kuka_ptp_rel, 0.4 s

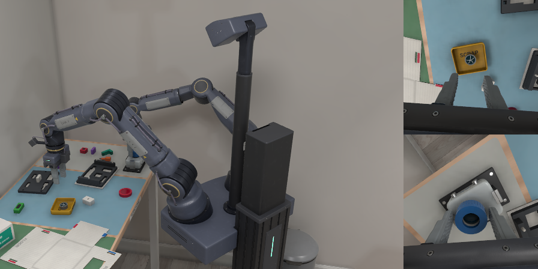R joints -13 69 29 57 -47 74 -146, 573 50 70, 0 0 -100, -23 97 0, 58. L joints 24 26 -3 81 -18 64 15, 463 461 144, 0 0 -100, 58 -82 0, 40. Torso joints 489. Base. Camera -995 1023 1089, 67 -59 -45, -65 -76 3

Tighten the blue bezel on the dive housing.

R: PTP_REL {A1 0.16, A2 0.30, A3 0.66, A4 -0.54, A5 -0.56, A6 0.70, A7 -5.97}
R: GRIP(37.6)
